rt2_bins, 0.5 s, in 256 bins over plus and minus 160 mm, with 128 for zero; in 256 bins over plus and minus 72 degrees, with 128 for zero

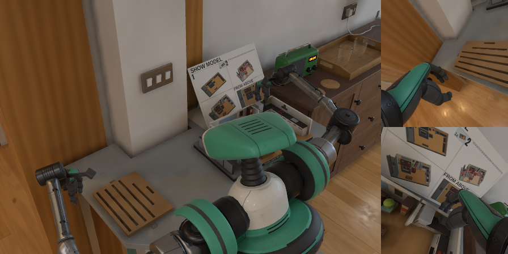R 570 -556 98, 1 2 -100, 100 -9 1, 10, tips 14 32 124, 24 56 126, 7 57 125, -10 43 56, -22 42 51. L 523 380 145, 0 -1 -100, -82 57 0, 32, tips 15 -23 125, 24 -70 126, 7 -70 125, -10 -40 66, -21 -39 60. Base. Camera -406 644 1070, 63 -50 -59, -63 -78 -1

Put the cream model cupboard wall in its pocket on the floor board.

0 128 128 158 128 128 128 202 128 126 128 127 134 128 128 133 128 128 128 134 127 127 133 128 128 128 128 128 128 170 128 128 128 128 128 128 128 128 128 128 128 128 128 128 128 128 128 128
